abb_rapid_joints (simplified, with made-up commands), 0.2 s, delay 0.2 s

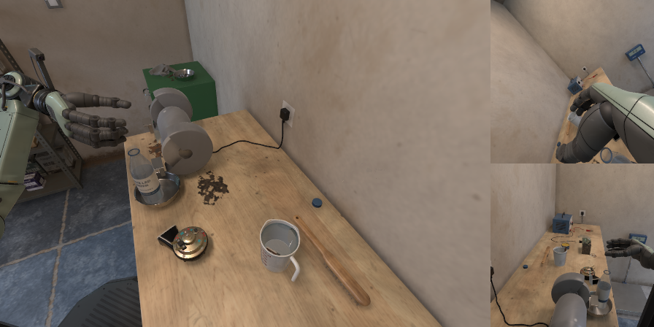R joints -10 -7 136 -90 -106 135, 383 -208 1232, 56 -80 -22, -82 -58 -1, 78, tips 19 8 149, 27 104 150, 6 105 150, -16 106 145. Torso joints 776. Camera 50 -651 1513, 68 25 -69, 35 -94 0
MoveAbsJ [-10.2,-7.3,135.9,-89.5,-106.3,135.1], v10, fine, tool0;
g_MoveTo 77.8;
Set_thumb [19.2,7.7,148.8];
Set_index [26.8,104.5,150.4];
Set_middle [5.6,104.7,150.3];
Set_ring [-16.4,105.8,145.3];
Set_torso [776.1];

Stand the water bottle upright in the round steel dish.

Stop;
